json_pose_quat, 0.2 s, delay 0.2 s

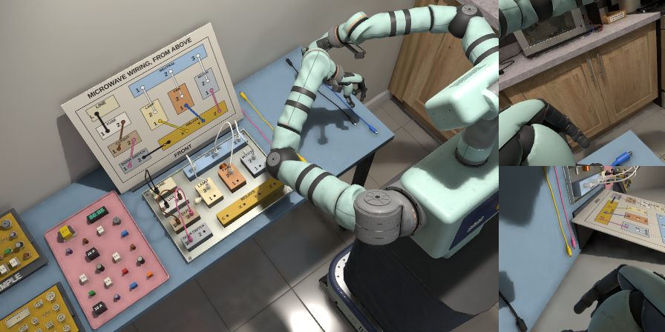R 648 -52 136, 62 -14 -77, 19 98 -2, 12, tips 13 21 104, 13 57 105, 6 36 62. L 412 -38 137, -43 1 -90, 3 100 0, 12, tips 13 -22 104, 13 -56 105, 5 -36 62. Base. Camera -115 648 1289, 42 -23 -88, -58 -81 -6
{"right": {"position": [0.648, -0.052, 0.136], "rotation": [0.336, 0.085, 0.937, -0.043], "gripper": 0.012, "thumb": [0.013, 0.021, 0.104], "index": [0.013, 0.057, 0.105], "middle": [0.006, 0.036, 0.062]}, "left": {"position": [0.412, -0.038, 0.137], "rotation": [0.221, -0.017, -0.975, -0.003], "gripper": 0.012, "thumb": [0.013, -0.022, 0.104], "index": [0.013, -0.056, 0.105], "middle": [0.005, -0.036, 0.062]}, "base": [0.000, 0.000, 0.000]}

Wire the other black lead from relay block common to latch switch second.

{"right": {"position": [0.701, -0.047, 0.064], "rotation": [0.398, 0.058, 0.915, -0.028]}, "left": {"position": [0.428, -0.047, 0.072], "rotation": [0.215, -0.031, -0.976, -0.005], "index": [0.012, -0.055, 0.105]}}
